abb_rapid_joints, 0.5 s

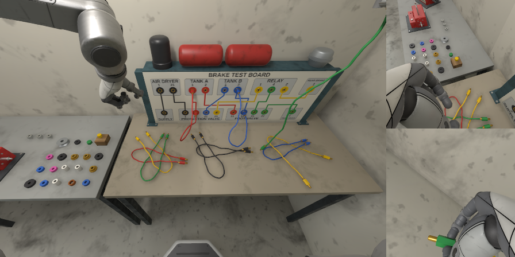R joints 112 108 -85 128 -142 76 -11, 584 -462 652, 99 9 -7, 9 -99 -5, 3, tips 17 36 122, 19 62 123, 7 49 67, -12 47 60. L joints 120 67 -107 117 -89 78 -8, 554 201 401, 44 -35 -83, 0 -92 39, 10, tips 17 -32 123, 18 -70 124, 7 -47 80, -11 -43 71. Torso joints 825. Base. Head -1 47. Camera 133 2 704, 68 -1 -73, -1 -100 0
T_ROB_R: MoveAbsJ [112.3,108.1,-85.4,127.8,-142.4,76.4,-10.9], vmax, fine, tool0;
T_ROB_R: g_MoveTo 3.4;
T_ROB_R: Set_thumb [17.2,35.6,122.3];
T_ROB_R: Set_index [19.4,61.9,122.8];
T_ROB_R: Set_middle [7.0,48.6,67.5];
T_ROB_R: Set_ring [-11.6,47.2,59.9];
T_ROB_L: MoveAbsJ [119.5,67.2,-107.3,116.6,-89.3,78.0,-7.9], vmax, fine, tool0;
T_ROB_L: g_MoveTo 10.3;
T_ROB_L: Set_thumb [16.6,-31.9,122.6];
T_ROB_L: Set_index [17.9,-69.7,123.8];
T_ROB_L: Set_middle [7.1,-47.1,79.5];
T_ROB_L: Set_ring [-11.0,-43.2,71.1];
Set_torso [825.5];
Set_base [0.0,0.0,0.0];
Set_head [-0.6,47.1];

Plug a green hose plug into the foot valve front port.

T_ROB_R: MoveAbsJ [112.8,107.9,-85.0,128.5,-142.0,77.3,-11.1], vmax, fine, tool0;
T_ROB_R: g_MoveTo 0.0;
T_ROB_R: Set_thumb [14.2,46.9,118.2];
T_ROB_R: Set_index [20.7,53.6,119.1];
T_ROB_R: Set_middle [7.0,48.9,67.5];
T_ROB_R: Set_ring [-11.6,47.2,60.0];
T_ROB_L: MoveAbsJ [119.6,68.1,-107.4,117.2,-89.5,77.9,-8.0], vmax, fine, tool0;
T_ROB_L: g_MoveTo 10.5;
T_ROB_L: Set_thumb [16.6,-31.2,122.6];
T_ROB_L: Set_index [17.7,-69.3,123.6];
T_ROB_L: Set_middle [7.1,-47.2,79.1];
T_ROB_L: Set_ring [-10.7,-43.5,71.3];
Set_base [39.0,-116.1,-0.1];
